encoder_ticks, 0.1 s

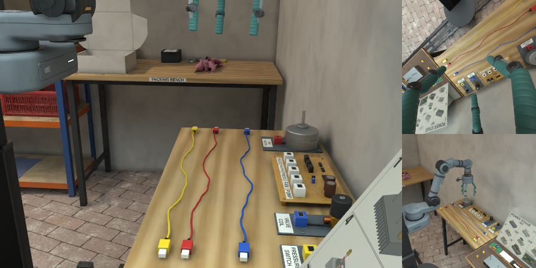R joints 10 -7 16 88 -35 94 -37, 545 -80 343, -6 -11 -99, -12 99 -10, 114. Torso joints 869. Base. Camera 567 -848 406, -7 94 -34, 100 8 1
2163,1968,2234,3051,1650,3117,1630,114,869,0,0,2048

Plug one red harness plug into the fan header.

2161,1956,2249,3052,1569,3136,1578,74,869,0,0,2048
